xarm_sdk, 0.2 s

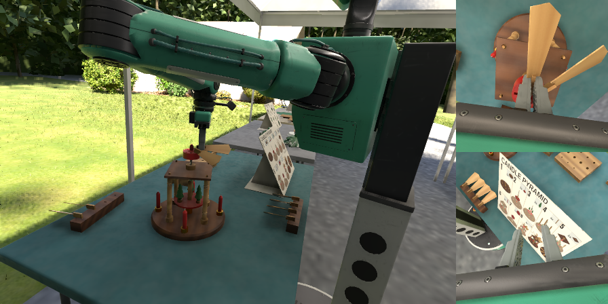R 362 -486 427, 20 59 -78, 95 -32 1, 28. L 419 212 282, 0 1 -100, -61 79 0, 5. Base. Camera -106 807 515, 55 -78 -30, -80 -59 8
right.set_servo_cartesian([362.4, -486.1, 426.6, 179.6, -38.6, 71.5])
right.set_gripper_position(220)
left.set_servo_cartesian([418.8, 211.7, 281.7, 179.8, 0.5, -142.5])
left.set_gripper_position(37)
base.move(0.0, 0.0, 0.0)

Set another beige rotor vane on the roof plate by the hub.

right.set_servo_cartesian([362.3, -486.1, 426.7, 179.5, -38.6, 71.6])
left.set_servo_cartesian([418.8, 211.8, 275.4, 179.8, 0.5, -142.5])
left.set_gripper_position(0)
